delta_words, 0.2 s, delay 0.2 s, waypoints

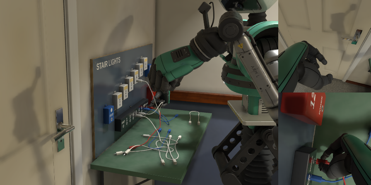R 74 509 1827, -72 61 -32, 30 70 64, 0, tips 14 36 124, 16 57 126, 6 45 63, -10 43 56, -22 42 51. L 61 170 790, -11 81 57, 98 -1 20, 14, tips 15 -26 124, 15 -67 125, 6 -43 74, -10 -41 66, -21 -39 60. Base. Camera 1389, 0 23 97, 100 -1 0

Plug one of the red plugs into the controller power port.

R left 12 up 3 near 1 cw 3 tipright 1 open 1t507524490i505475488m500500500r500500500l501499500 L left 1 away 1 tipaway 0 open 1t501499500i501499500m501500500r500500500l500500499 B500500500
